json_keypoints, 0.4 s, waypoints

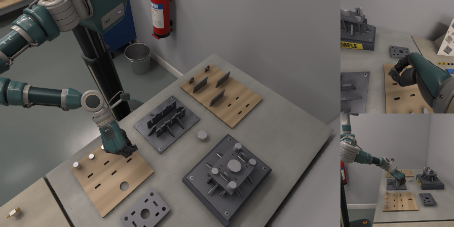R 446 -361 961, 25 17 -95, 73 -68 8, 0, tips 15 37 124, 24 53 125, 8 52 125, -10 41 57, -22 41 52. Base. Camera 730 -512 1641, -30 44 -84, 85 53 -2
{"arm": {"points": [415.7, -381.4, 1075.4, 438.5, -354.3, 960.3, 453.5, -368.2, 961.9], "thumb": [15.5, 37.3, 123.9], "index": [24.0, 53.2, 125.1], "middle": [7.6, 52.4, 125.5], "ring": [-10.0, 41.3, 56.8], "little": [-21.8, 40.8, 51.7]}, "base": [0.0, 0.0, 0.000]}

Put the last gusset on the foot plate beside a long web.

{"arm": {"points": [413.2, -298.9, 1095.6, 442.9, -280.5, 980.4, 452.8, -297.8, 981.8], "thumb": [18.0, 58.8, 115.3], "index": [21.5, 43.5, 121.1], "middle": [5.0, 40.9, 119.5], "ring": [-10.1, 41.4, 57.1], "little": [-21.3, 40.5, 52.2]}, "base": [0.6, 0.1, -0.001]}
